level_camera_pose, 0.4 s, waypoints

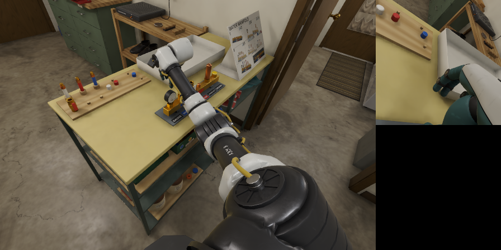R -61 478 709, 5 100 9, -49 -5 87, 52, tips 15 14 124, 24 80 125, 6 80 125, -10 40 66, -22 39 59. Base. Head -50 44. Camera 605, 5 73 68, 100 -6 0
R485620427505600509451495587052t500500500i500500500m500500500r500500500l500500500 B500500500 E500500

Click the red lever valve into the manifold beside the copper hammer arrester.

R485625427507599510456494589052t500499500r500500499 E501500
